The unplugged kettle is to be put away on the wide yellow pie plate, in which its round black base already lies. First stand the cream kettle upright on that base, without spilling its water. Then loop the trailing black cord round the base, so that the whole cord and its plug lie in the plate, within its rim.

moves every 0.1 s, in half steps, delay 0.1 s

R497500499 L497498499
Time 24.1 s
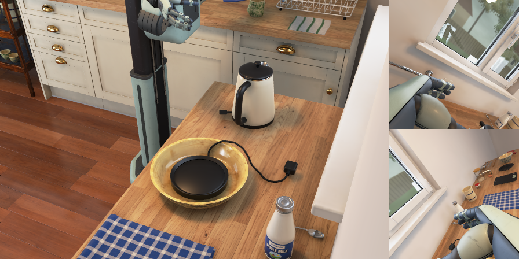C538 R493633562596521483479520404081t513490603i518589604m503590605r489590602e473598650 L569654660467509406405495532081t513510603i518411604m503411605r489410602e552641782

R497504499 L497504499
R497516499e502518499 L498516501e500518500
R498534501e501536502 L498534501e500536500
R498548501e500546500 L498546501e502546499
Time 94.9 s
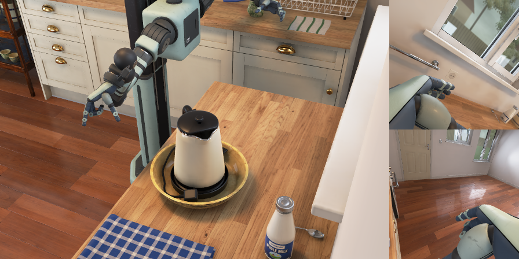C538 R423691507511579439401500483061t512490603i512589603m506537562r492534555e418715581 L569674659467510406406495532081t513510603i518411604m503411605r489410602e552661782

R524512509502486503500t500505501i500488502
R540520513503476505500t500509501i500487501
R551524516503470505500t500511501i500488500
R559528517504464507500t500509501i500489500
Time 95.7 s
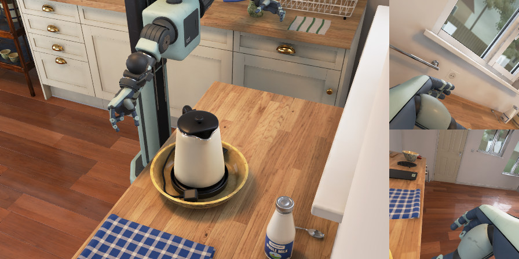C538 R442701512526583450416495447031t513505604i513562605m506537562r492534555e429730584 L569674659467510406405494532081t513510603i518411604m503411605r489410602e552661782

R563532516504462507500t500511500i501489500
R563530516506462506500t500512500i500494500
R563530516506464506500t500511500i500495500
R560530516504464507500t500511500i500497500
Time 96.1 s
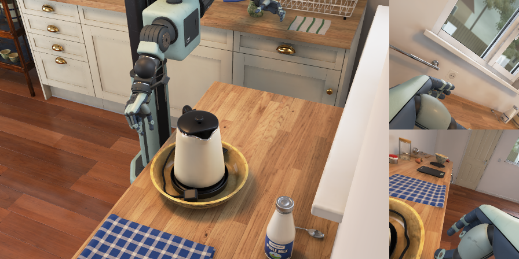C538 R455708515533586460431493428015t513516605i513551606m506537562r492534555e438736585 L569674659467510406405495532081t513510603i518411604m503411605r489410602e552661782

R557530515504466507500t500510500
R550524514503470505500t500503499i501495498
R542518512503474505500t500501500i500499500
R530514508502480503500t500502500i500501500
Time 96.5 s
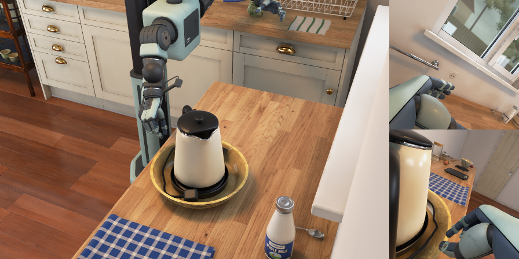C538 R467714518537588472451493413002t513527604i513548605m506537562r492534555e449741588 L569674659467510406405494532081t513510603i518411604m503411605r489410602e552661782

R519510505501488502500t500503500i500499500
R509504504t501508498i501493498m500500498r500500498
R502500503500498500500t500501500i500501500m499500501r500499500
Rr500500501
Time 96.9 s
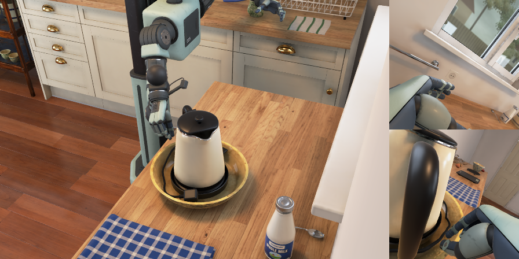C538 R472716519538589476460493409000t513530604i514545605m506537561r492534555e454743589 L569674659467510406405494532081t513510603i518411604m503411605r489410602e552661782

Rm500500501r500500501
hold
hold
R497500502
hold
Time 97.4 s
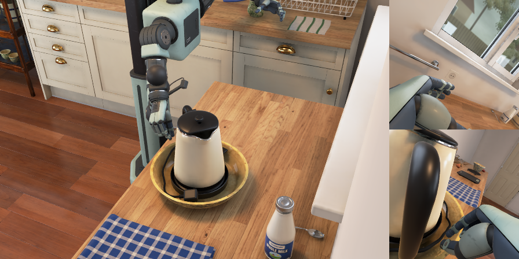C538 R472716519538589477460493408000t513530604i514548605m505537562r492534556e454743590 L569674659467509406405495532081t513510603i518411604m503411605r489410602e552661782

R498500501
hold
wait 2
R502506492503492505500e519496496
R505516481507484512500
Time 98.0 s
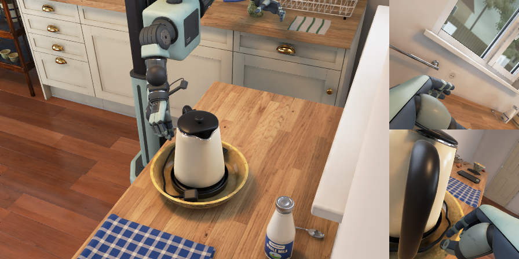C538 R472717519538590477461493408000t513530604i514548605m505537562r492534556e454743590 L569674659467510406405495532081t513510603i518411604m503411605r489410602e552661782

R507526477509482516500e531492493
R506532483509484516500e527496498
R504534491508488514500e516502504
R501534497505494513500e505506509
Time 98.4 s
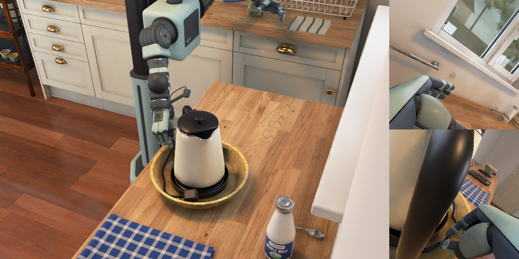C538 R473723515530595487473496404000t513530604i514548605m505537562r492534556e460742589 L569674659467510406405494532081t513510603i518411604m503411605r489410602e552661782

R500534500503498510500e494510510
R500534500502500508500t500501500
R500530500502500508500
R500522500
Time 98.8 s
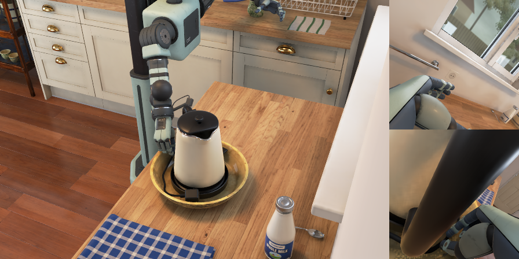C538 R473730515523597490475496403000t512530604i514548605m505537562r492534556e460744591 L569674659467509406405494532081t513510603i518411604m503411605r489410602e552661782

R498502501500500500500
R498484504500500496500
R495462508496502489500
R494448513493506483500
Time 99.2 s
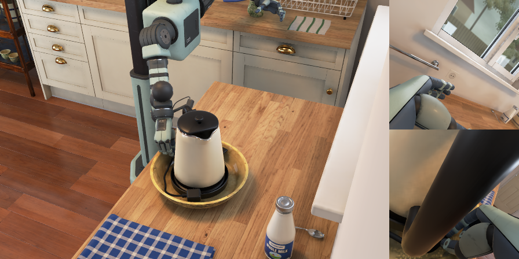C538 R473729515524597490475497403000t513531604i514548605m505537562r492534556e459744591 L569674659467510406405495532081t513510603i518411604m503411605r489410602e552661782

R491446517490512483500t500499500
R490452518491514484500
R491462517493512488500
R494474513494508490500
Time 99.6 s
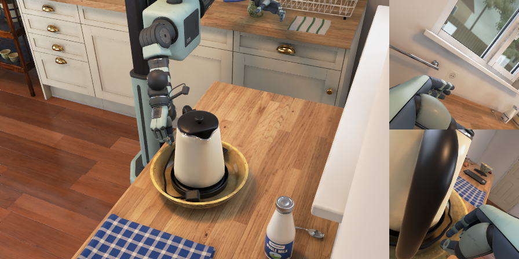C538 R472719517533593482466494406000t512530604i514548605m505537562r492534556e462742589 L569674659467509406406495532081t513510603i518411604m503411605r489410602e552661782

R495486508
R498494504499502498500
hold
hold
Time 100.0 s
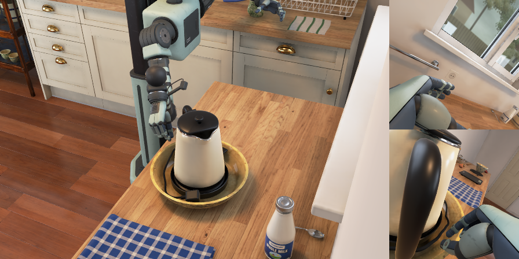C538 R472717518536591479463493407000t512530604i514548605m505537562r492534556e462742589 L569674659467509406405495532081t513510603i518411604m503411605r489410602e552661782

R503502501500494507500
R508506498500488512500
R513508495501482518500
R516508495501480521500
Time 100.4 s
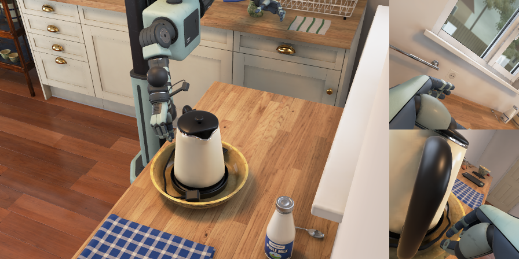C538 R473718518532593481469491405000t512530604i514548605m505537562r492534556e463742589 L569674659467509406405495532081t513510603i518411604m503411605r489410602e552661782

R516508495501480521500
R514510496499482519500
R510514497499488514500
R506522499500492512500
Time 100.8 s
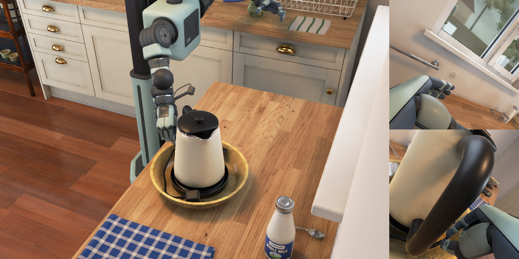C538 R476721517519597485484488402000t512530604i514548605m505537562r492534556e463742589 L569674659467510406405494532081t513510603i518411604m503411605r489410602e552661782

R502526499500496507500
R499526498500496504500
R496526498500498504500
R497526495
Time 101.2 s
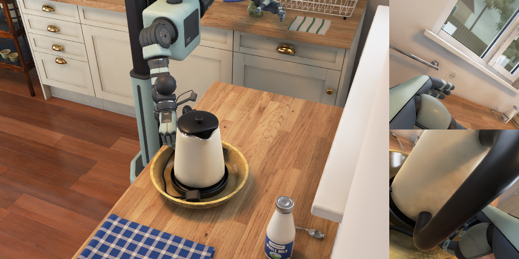C538 R476726516515598486488488402000t512530604i514548605m505537562r492534556e462743591 L569674659467509406406495532081t513510603i518411604m503411605r489410602e552661782

R497524495500500504500
R497520495
R498512497501498502500
Rt502501500
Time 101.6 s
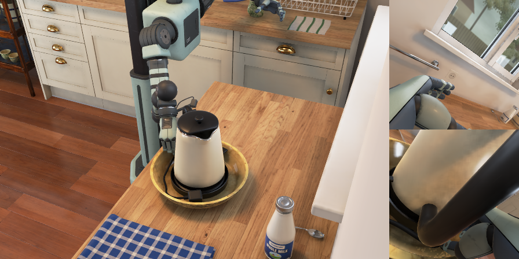C538 R476730515513598486488488401000t512530604i514548605m505537562r492534556e460745592 L569674659467509406405495532081t513510603i518411604m503411605r489410602e552661782

hold
hold
R497506499
R497514495
R498518492500498500500
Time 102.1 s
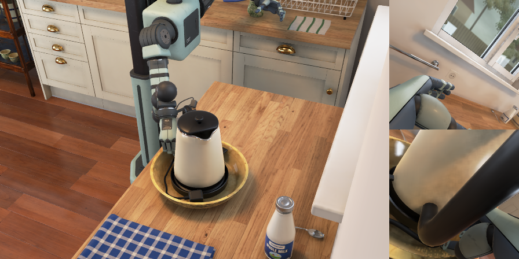C538 R475731515513598487489488401000t512530604i514548605m505537562r492534556e460745592 L569674659467509406405495532081t513510603i518411604m503411605r489410602e552661782

R499514494
R499498498499498498500
R498480504498502497500e517492493
R497462506499504494500t502501500e520486486
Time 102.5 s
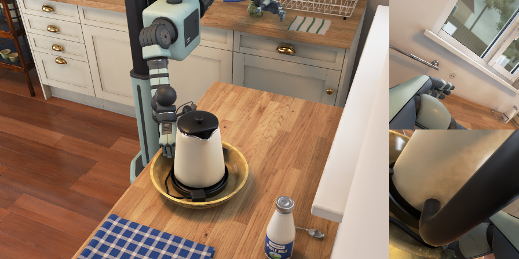C538 R475734513513598487490488401000t512530604i514548605m505537562r492534555e460746593 L569674659467510406405495532081t513510603i518411604m503411605r489410602e552661782

R494454510499508491500e516484484
R491452512496512486500t502500501
R489452516496518481500
R487458517497520479500t499499500
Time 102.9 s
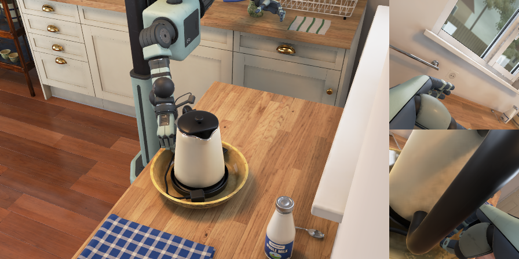C538 R475725515519597485484488402000t514531605i514548605m505537562r492534555e464743590 L569674659467510406405494532081t513510603i518411604m503411605r489410602e551661782

R486462515497520479500
R488472512499516482500
R492482510499510487500t499500500
R494490506
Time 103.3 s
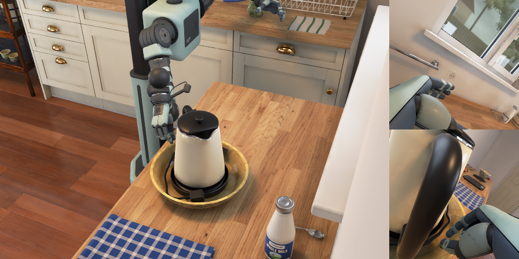C538 R473718517530593480469489405000t513530605i514548605m505537562r492534555e465742589 L569674659467509406406495532081t513510603i518411604m503411605r489410602e551661782

R498496504499502498500
hold
hold
R483490503498504497500t500498500i500502500
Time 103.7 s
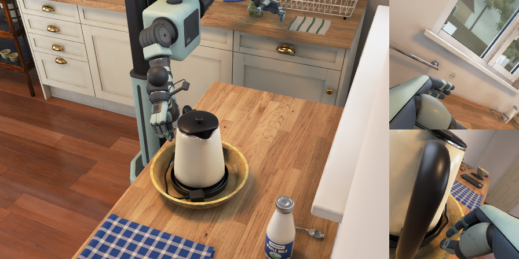C538 R472717518533592478467490406000t513530605i514548605m505537562r492534555e465742589 L569674659467509406406495532081t513510603i518411604m503411605r489410602e551661782

R466482501496508493500t500495500i499506500
R445472502493514488500t500491500i499509500
R430468504492518486500t500489500i499511500
R417462505490520483500t500488500i500511501
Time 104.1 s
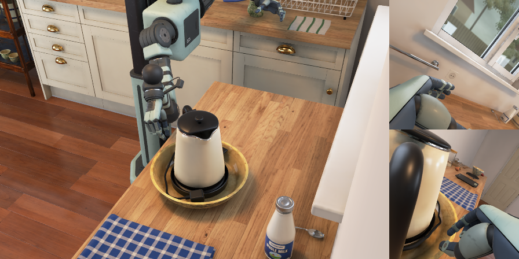C538 R466713518536590474461489409007t513526605i513553605m505537562r492534555e465741588 L569674659467510406406494532081t513510603i518411604m503411605r489410602e551661782

R411458503490522483500t500489499i500511500e483482482
R414460504490522483500t500489500i500511500e477482481
R421464504491520484500t500488500i500511500
R435470504492518486500t500488500i500511500
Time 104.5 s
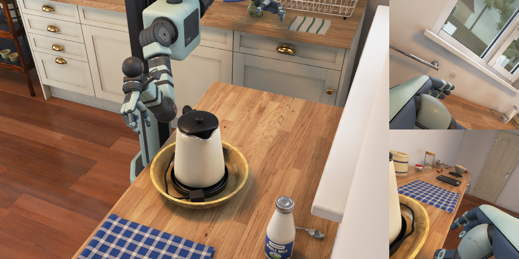C538 R449705518541583462446488417027t513512604i513567605m505537562r492534555e462737585 L569674659467510406406495532081t513510603i518411604m503411605r489410602e552661782

R446474504493514488500t500488500i500511500
R460482503495510491500t500488500i500511500
R472486503497506495500t500489499i500510499
R488492503499504498500i500507498
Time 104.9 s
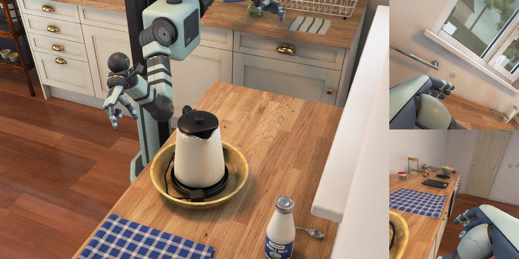C538 R438700518544577453437489423050t512497605i513582605m505537562r492534555e460734581 L569674659467510406406495532081t513510603i518411604m503411605r489410602e552661782

R495496503t500496499
hold
hold
hold
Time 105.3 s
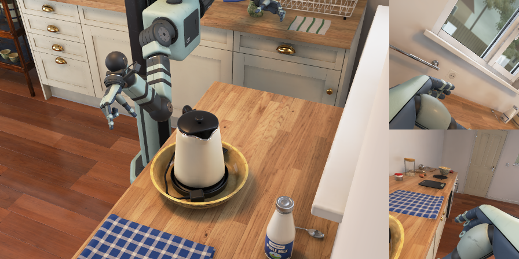C538 R436699518544576452435490424059t513490603i513586605m505537562r492534555e459733581 L569674659467510406405495532081t513510603i518411604m503411605r489410602e552661782

hold
hold
hold
hold
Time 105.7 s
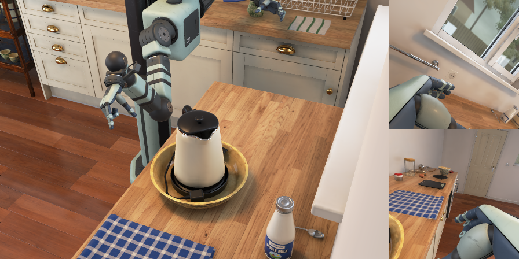C538 R436699518544576452435490424059t513489603i513586605m505537562r492534555e459733581 L569674659467510406406494532081t513510603i518411604m503411605r489410602e552661782

hold
hold
hold
hold
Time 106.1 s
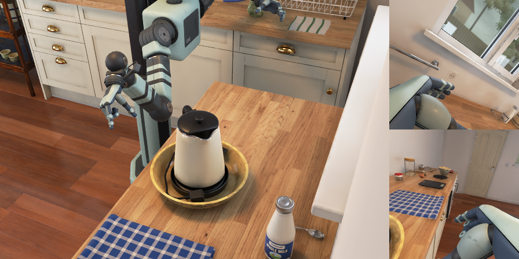C538 R436699518544576452435490424059t513489603i513586605m505537562r492534555e459733581 L569674659467510406406495532081t513510603i518411604m503411605r489410602e552661782

done
